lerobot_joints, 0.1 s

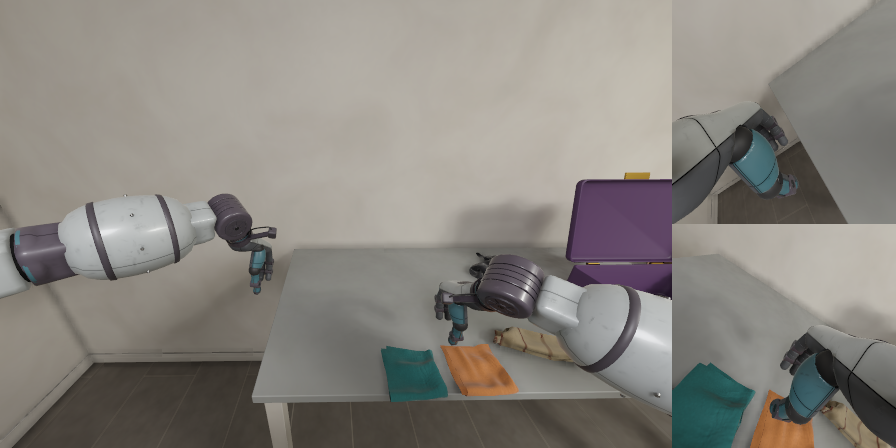R joints 80 63 -54 121 44 -77 58, 698 -285 904, 1 1 -100, 100 -7 1, 56, tips 21 20 153, 29 96 155, 6 96 154. L joints 120 48 -94 95 69 -68 50, 827 222 943, -17 0 -99, -99 3 17, 56, tips 21 -20 153, 30 -96 154, 6 -97 154. Torso joints 406. Base. Head 0 24. Camera 239 0 1392, 91 0 -41, 0 -100 0
{"right_j1.pos": 80.1, "right_j2.pos": 62.7, "right_j3.pos": -54.0, "right_j4.pos": 121.3, "right_j5.pos": 44.2, "right_j6.pos": -77.0, "right_j7.pos": 57.7, "right_grip.pos": 47, "right_thumb_x.pos": 21.3, "right_thumb_y.pos": 19.7, "right_thumb_z.pos": 152.7, "right_index_x.pos": 29.5, "right_index_y.pos": 96.3, "right_index_z.pos": 154.5, "right_middle_x.pos": 6.0, "right_middle_y.pos": 95.9, "right_middle_z.pos": 153.9, "left_j1.pos": 120.1, "left_j2.pos": 48.1, "left_j3.pos": -93.8, "left_j4.pos": 95.2, "left_j5.pos": 69.3, "left_j6.pos": -68.1, "left_j7.pos": 50.3, "left_grip.pos": 47, "left_thumb_x.pos": 21.1, "left_thumb_y.pos": -20.0, "left_thumb_z.pos": 153.0, "left_index_x.pos": 29.9, "left_index_y.pos": -96.0, "left_index_z.pos": 154.4, "left_middle_x.pos": 5.6, "left_middle_y.pos": -96.6, "left_middle_z.pos": 154.5, "t1.pos": 406.4, "forward.pos": 0.0, "left.pos": 0.0, "turn_left.pos": 0.0, "pan.pos": 0.0, "tilt.pos": 24.1}

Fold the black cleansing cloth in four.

{"right_j1.pos": 80.7, "right_j2.pos": 63.1, "right_j3.pos": -52.8, "right_j4.pos": 116.3, "right_j5.pos": 45.5, "right_j6.pos": -74.5, "right_j7.pos": 54.2, "right_grip.pos": 47, "right_thumb_x.pos": 21.5, "right_thumb_y.pos": 20.2, "right_thumb_z.pos": 152.7, "right_index_x.pos": 29.4, "right_index_y.pos": 95.7, "right_index_z.pos": 154.5, "right_middle_x.pos": 6.1, "right_middle_y.pos": 96.0, "right_middle_z.pos": 153.9, "left_j1.pos": 120.1, "left_j2.pos": 48.0, "left_j3.pos": -93.8, "left_j4.pos": 95.2, "left_j5.pos": 69.3, "left_j6.pos": -68.1, "left_j7.pos": 50.2, "left_grip.pos": 47, "left_thumb_x.pos": 21.3, "left_thumb_y.pos": -19.7, "left_thumb_z.pos": 153.0, "left_index_x.pos": 29.9, "left_index_y.pos": -95.8, "left_index_z.pos": 154.4, "left_middle_x.pos": 5.5, "left_middle_y.pos": -96.6, "left_middle_z.pos": 154.3, "t1.pos": 406.4, "forward.pos": -0.1, "left.pos": -0.1, "turn_left.pos": 0.0, "pan.pos": 0.0, "tilt.pos": 24.1}
